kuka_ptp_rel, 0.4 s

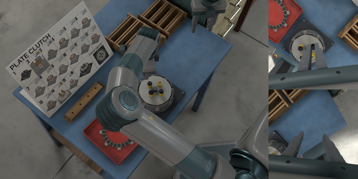R joints 125 51 -114 117 -70 84 -75, 515 -274 978, 0 0 -100, -70 -72 0, 60. L joints 121 16 -119 100 -63 68 120, 573 33 936, 1 0 -100, 74 -67 1, 11. Torso joints 593. Camera 191 574 2140, 28 -34 -90, -77 -63 0

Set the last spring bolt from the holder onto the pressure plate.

R: PTP_REL {A1 0.02, A2 -0.18, A3 0.04, A4 -0.14, A5 0.10, A6 0.06, A7 0.02}
L: PTP_REL {A1 1.70, A2 -4.53, A3 -3.00, A4 4.36, A5 0.52, A6 -6.32, A7 22.71}
L: GRIP(0.1)
